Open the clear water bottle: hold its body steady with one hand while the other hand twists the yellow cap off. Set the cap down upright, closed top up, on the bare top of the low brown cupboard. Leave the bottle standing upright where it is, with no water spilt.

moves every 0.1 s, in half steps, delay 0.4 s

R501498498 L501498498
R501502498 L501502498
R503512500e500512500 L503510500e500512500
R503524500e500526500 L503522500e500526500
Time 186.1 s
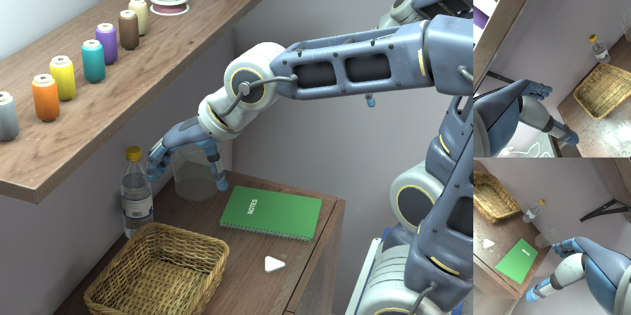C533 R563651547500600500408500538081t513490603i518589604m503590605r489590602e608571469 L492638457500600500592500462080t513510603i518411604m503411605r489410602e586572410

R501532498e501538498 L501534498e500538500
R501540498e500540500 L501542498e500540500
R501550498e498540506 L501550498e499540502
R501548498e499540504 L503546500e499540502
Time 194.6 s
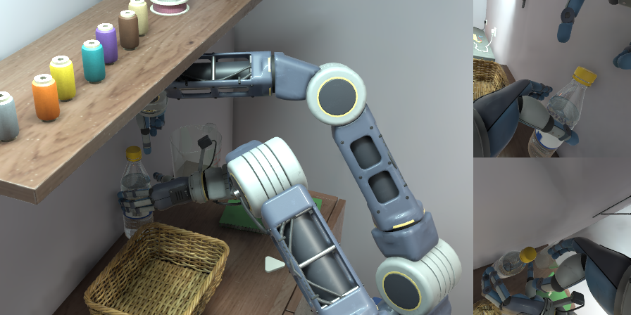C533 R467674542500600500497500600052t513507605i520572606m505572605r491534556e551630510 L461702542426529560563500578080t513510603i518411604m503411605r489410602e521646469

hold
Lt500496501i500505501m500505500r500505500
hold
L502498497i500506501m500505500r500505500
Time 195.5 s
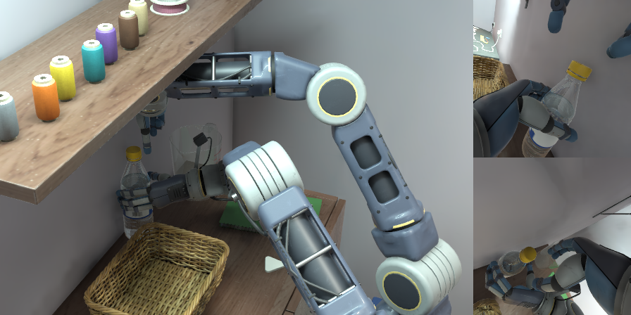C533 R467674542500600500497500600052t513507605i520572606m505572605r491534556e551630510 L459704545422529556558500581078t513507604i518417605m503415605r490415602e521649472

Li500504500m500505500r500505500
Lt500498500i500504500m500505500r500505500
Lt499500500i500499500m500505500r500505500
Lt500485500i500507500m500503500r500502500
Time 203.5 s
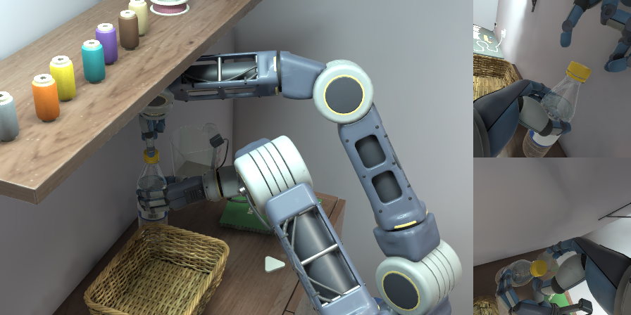C533 R467676543500600499488501599054t512506603i522573608m504573605r492534556e554628509 L467703543422529556558499582053t510493604i518429605m504428605r490427602e524646471

R501498498i499499499 Lt503460489
Rm500499500
hold
hold
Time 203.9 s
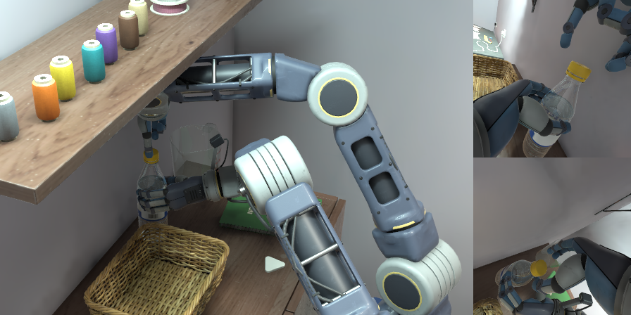C533 R467676542500600500498500600054t512506604i521572607m505573605r492534556e552629509 L467703543422529556558499582053t510493604i518428605m504428605r490427602e524646471

R503508500 L501500498t504460489
R504518498500498500500e503502510 L501502498
R504522498 L504504498
R503518500 L504504498
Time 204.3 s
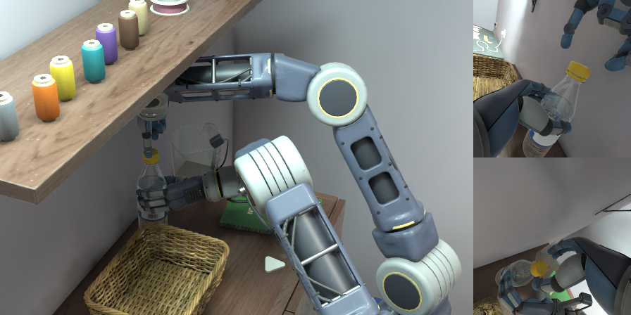C533 R467676542500600500498500600053t513507604i520571606m505572605r492534556e551629509 L467703543422529556558499581053t511493604i518428605m504428605r490427602e524646471

R501512498
R501506498
hold
hold
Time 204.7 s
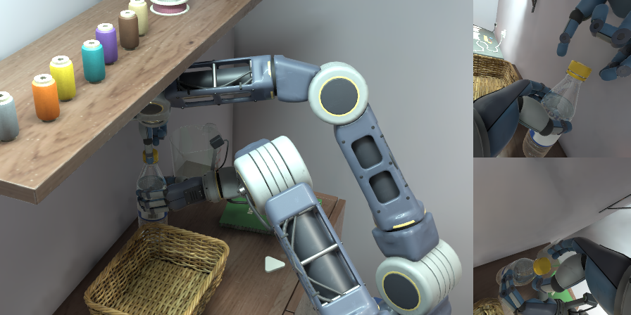C533 R467680542500600500497500600053t513507604i520571606m505572605r492534556e552630510 L467704543422528556558499582053t512493604i518428605m504427605r490427602e524646472

hold
R500498500t500505500i500496499m500495500
hold
Rt500505500i500495500m500495500
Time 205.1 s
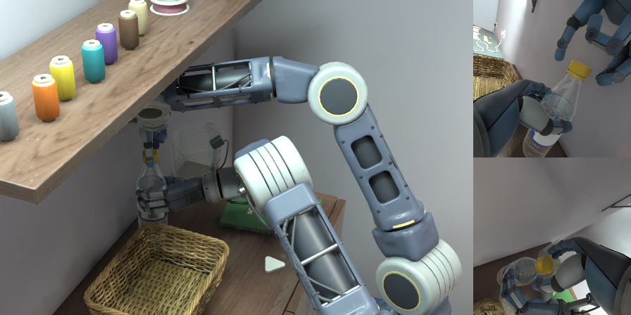C533 R467682542500600500497500600053t513507604i520571606m505572605r492534556e552630510 L467704543422528556558499581053t513493604i518428605m504428605r490427602e524647472

Rt500504500i500495500m500495500
Rt500504500i500495500m500496500
Rt500504500i500495500m500496500
Rt500504500i500496500m500496500
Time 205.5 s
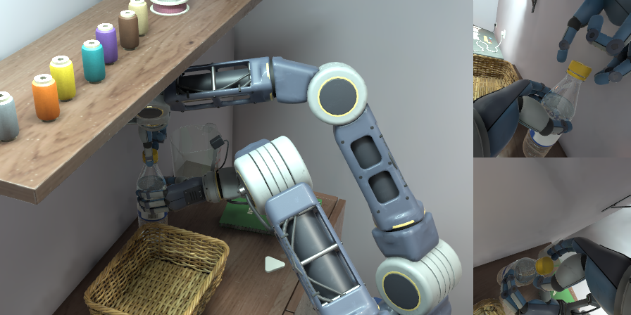C533 R467682542500600500497500600045t513510604i520568605m505568605r492534556e552630510 L467704543422528556558499581053t513493604i518428605m504428605r490427602e524647472

Rt500504500i500496500m500496500 Lt503460489r499507500
Rt500504500i500496500m501496500
Rt500504500i500496500m501496500
Rt500504500i500501500m500496500
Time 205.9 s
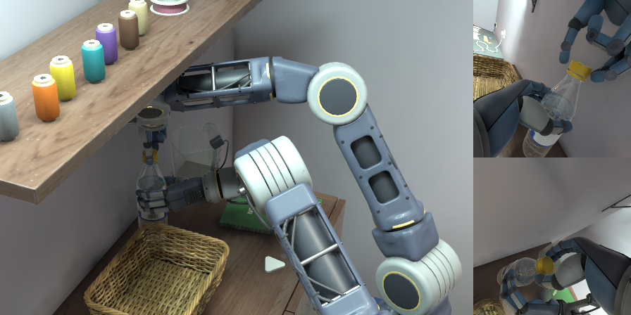C533 R467682542500600500497500600036t513514604i520563605m505563605r492534556e552630510 L467704543422528556558499581053t513493604i518428605m504428605r490427602e524647472

Rt500505499i500498499m500498499
Rt501516496i499492498m499494498r500500498
Rt502521493i499489497m500491496
R501498498500496500500t502521493i499488497m500490496r500500497
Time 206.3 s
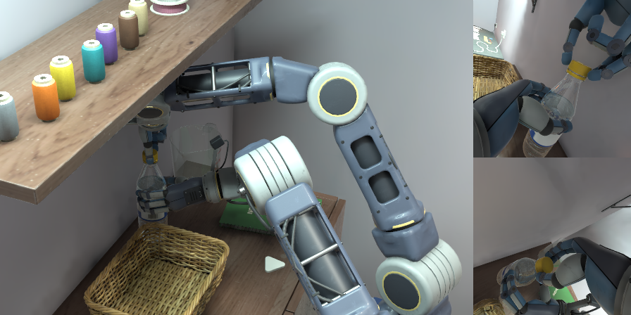C533 R467682543500600500497500600028t513518605i520559605m506558605r492534556e552630510 L467704542422528556558500582053t513493604i518428605m504427605r490427602e524647472

R501498498500474500500t502522493m500490496
R501496498500452500500i498487497r500500498
R503496500500436500500t502525491i498486496m499489496r500500498
R501496498500434500500t500528489i498484495m499488495r500500498
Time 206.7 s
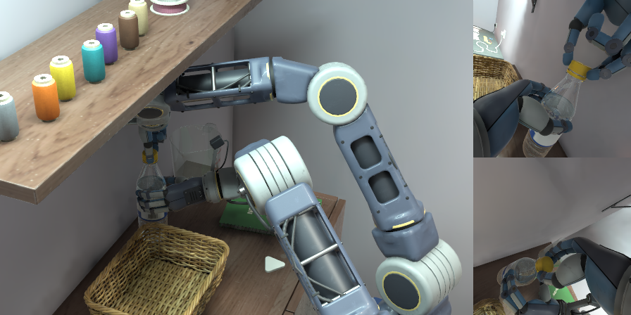C533 R467682542500600500497500600025t513521604i520559605m505558605r492534554e552630510 L467704543422528556558500581053t513493604i518428606m504428605r490427602e524647472

R501496498502458501500t498531487i498481494m500488495r500500498
Rt495530487r500500498
Rr500501498
Rt493530487r500501498
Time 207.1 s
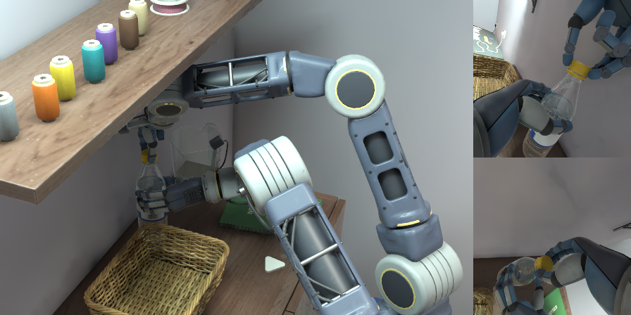C533 R467682543500600500460500592023t518521604i520559605m504555604r492534551e559626510 L467704542422528555558500582053t514493604i518428606m504427605r490427602e524647472

R501496498500496500500e503504510
R501496498500484500500t491530487r500501499
R501496498499474502500
R500496497499480502500
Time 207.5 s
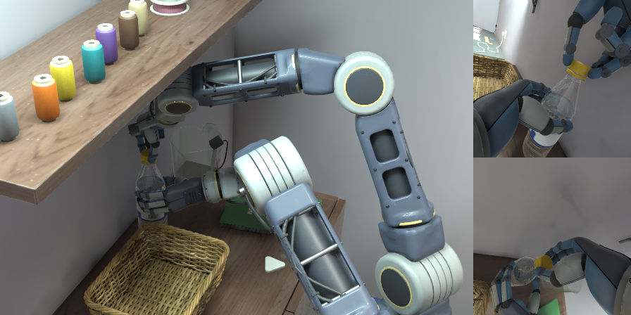C533 R467682543500600501450499586022t520522604i520559605m504554604r492534549e563625511 L467704542421529555557500582053t514493605i518428606m504427605r490427602e524647472

Rt489530487r500501499
hold
Rt487530486
R501496498500496500500t488534483i498479492m501488494
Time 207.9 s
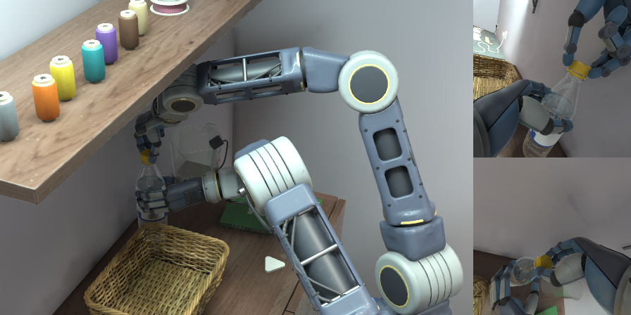C533 R467682543500600500440499580022t521522604i520559605m504554604r492536547e565625512 L467704542421529555557500582053t515493605i518428606m504427605r490427602e524647472

R501496498500492500500t489537480i498477491m501486493 Lt500460489i499524496
R501496498500486500500
R501496498500482500500t488538480
R501496498500484500500i496478492
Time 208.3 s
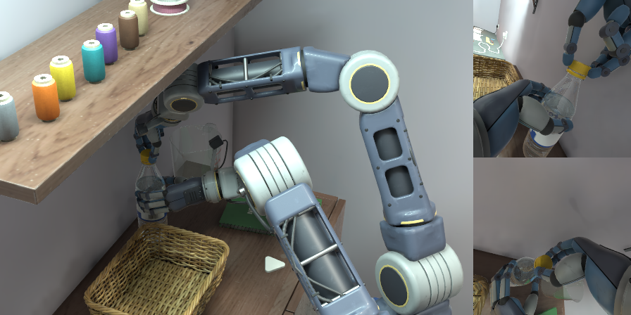C533 R467682543500600500440500580022t521522604i520559605m504554604r491536547e565625513 L467704542421529554557500582053t515493605i518428606m504427605r490427602e524647472

R501496498497490500500i495479492
Rt500535482i495481493m499481491
R503496500500498500500t512532486m498479491
R504496501t518530487
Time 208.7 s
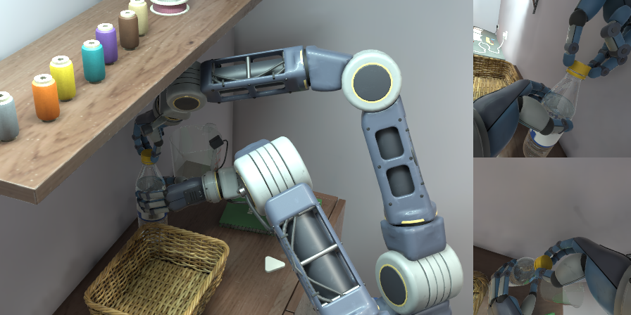C533 R467682543500600501433499574022t515522604i523558605m505556605r491536547e567625513 L467704542421529554557500582053t514493605i518428605m504428605r490427602e524647472

R504496501501498498500t520527490i496487495m496483493
R504496501501488498500t521523492i496489496m495486495
R504496501498476499500t522521494i496490497m495485494
R504498501498458499500t522520494i496490496m496485494
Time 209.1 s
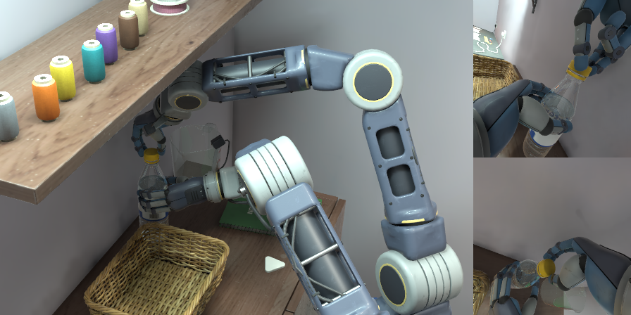C533 R467682542499600500431499572014t494528600i522552604m510557604r491536547e567625514 L468704543422529555558500582053t513494605i518428605m504428605r490427602e524647472

R503498500501440498500t518520494m497486495e527524561
R502498497500422500500t513517495i497488496m499490496 Lt500460488i499523496r501506500
R502498497498410499500
R501498498500406500500t504516495i498487496m501493497
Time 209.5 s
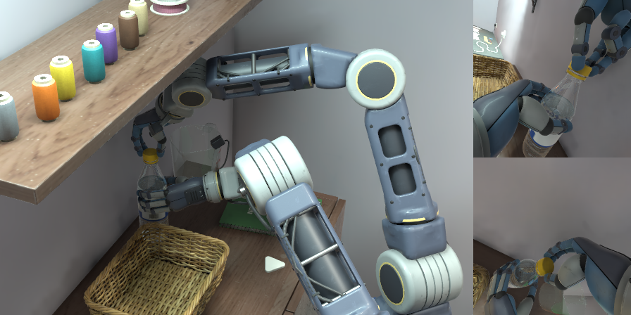C533 R467682543500600500421500562020t503524603i522556605m507558605r491536547e569625516 L467704543422528556558500581053t513493605i518428605m504428605r490427602e524647472

R500498497500404500500t501514496i498488497m500495498e478602601
R502498497500404500500t500516495i498486496m500495498
R502498497500406500500t500518495i499485496m500494498
R502498497500414500500
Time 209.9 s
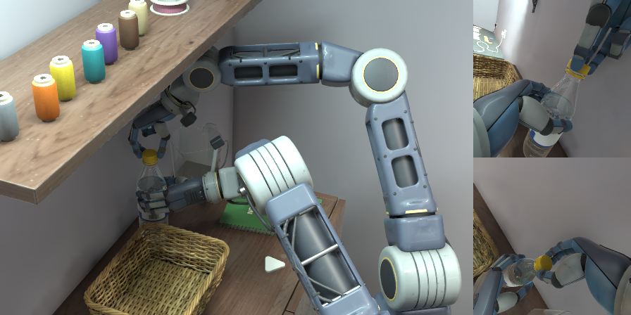C533 R467681543501600500400501506023t515522604i520560605m505556604r491536547e574634533 L467704542422528556558499582052t514493604i517427605m504427605r490427602e524646471

R501498496500426500500m500493497
R502498494500440500500
R504498495501454498500
R502498497501474498500t504519494
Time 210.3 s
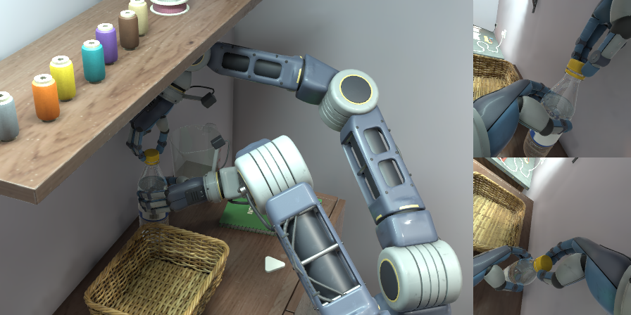C533 R467681543500600500416500446023t514522604i519560605m505556604r491536547e565655550 L468704542422528556558499582053t513493604i518428605m504427605r490427602e524646471

hold
hold
hold
R501498498500500500500
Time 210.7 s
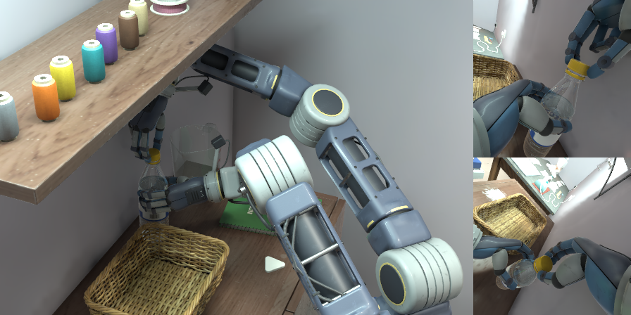C533 R467681543499600499451499413023t512521604i520559605m505555604r491536547e551663548 L468703543422528556558499582053t513493604i518428605m504427605r490427602e524646472

hold
hold
hold
Rt502511497i498491498m500496499
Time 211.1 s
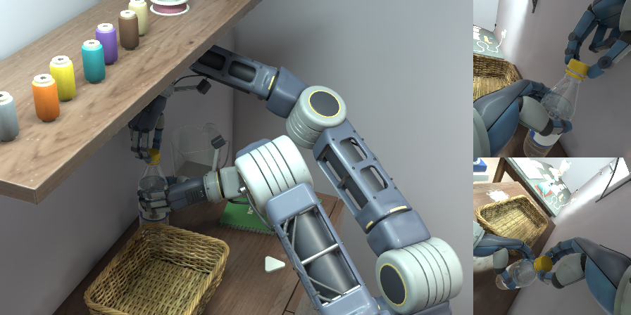C533 R467681543499600499453499412023t513521604i520559605m505555604r491536547e550663548 L468704542422528556558499582053t513493604i518428605m504427605r490427602e524646472

Rt500502500i500498500m500499500
Rt500498500i500502500m500502500
Rt500497500i501504500m500504500
Rt500493500i500508500m500509500r500499501
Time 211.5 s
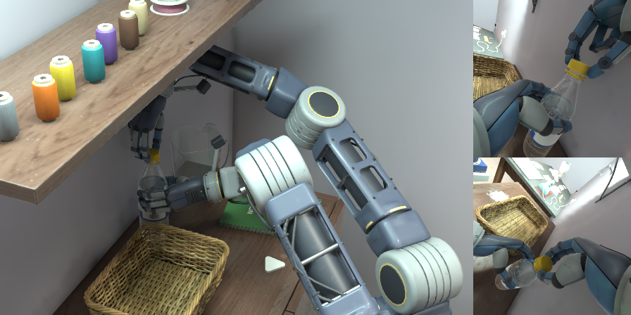C533 R467681543499600499454498411023t513521604i520559605m505555604r491536547e549664548 L468704543422528556558499582053t513493604i518428605m504427605r490427602e524646472

Rt500491500m500511500r500499504
Rt500493500r500499505
Rt500497500i500501499m500503500r500499505
Rr500499504
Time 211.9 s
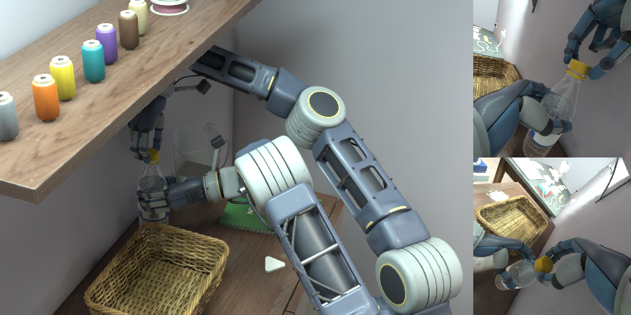C533 R467681543499600499454498411028t513519604i520561606m505558605r491536547e549663548 L467704543422528556558499582053t513493604i518428605m504427605r490427602e524646472

Rr500499504
hold
Lt502460489r499506500
R501498498500506500500
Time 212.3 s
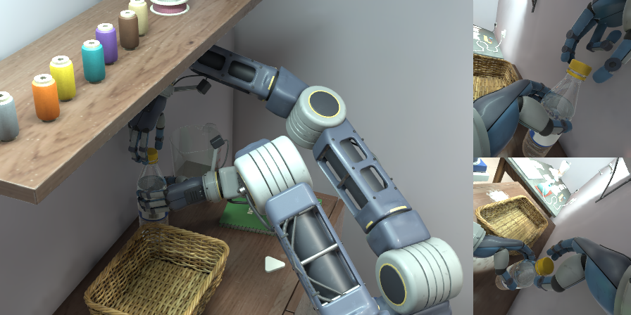C533 R467681543499600499453499412044t513511604i520568605m505568605r492535552e550663548 L467704543422528556558499581053t513493604i518428605m504427605r490427602e524647472

R502498497501518498500
R504498498501534498500
R502498497501554498500
R502496497500572500500
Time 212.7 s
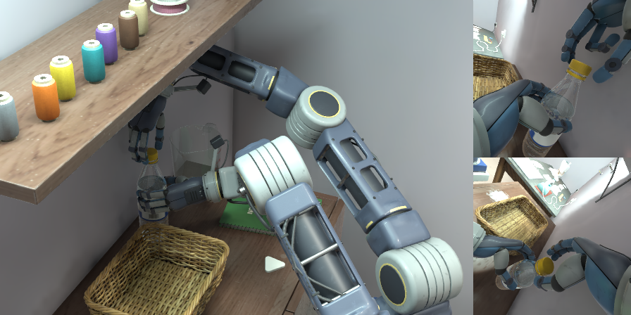C533 R467681543499600499453499412044t513511604i520568605m505567605r492534555e550663548 L467704543422528556558499581053t513493604i518428605m504427605r490427602e524647472

R502496497502584501500e577440488
R501498498502592501500
R501498498499594502500
R501498498499594502500
